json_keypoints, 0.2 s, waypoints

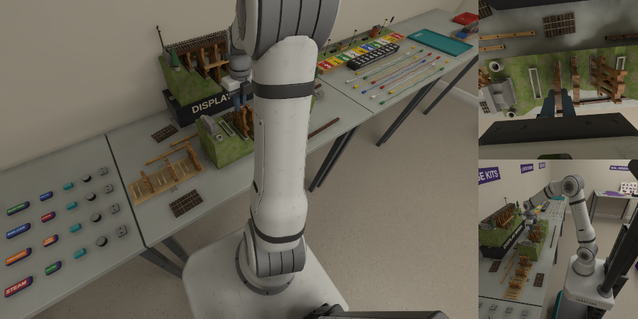R 520 -155 197, 0 0 -100, 10 -99 0, 11. Base. Head -27 53. Camera -11 116 676, 53 -27 -80, -45 -89 0
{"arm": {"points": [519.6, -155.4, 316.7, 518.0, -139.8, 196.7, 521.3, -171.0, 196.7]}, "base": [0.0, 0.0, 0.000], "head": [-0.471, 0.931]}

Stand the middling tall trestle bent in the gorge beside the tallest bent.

{"arm": {"points": [520.1, -155.9, 310.7, 518.2, -141.8, 190.8, 521.1, -169.0, 190.6]}}
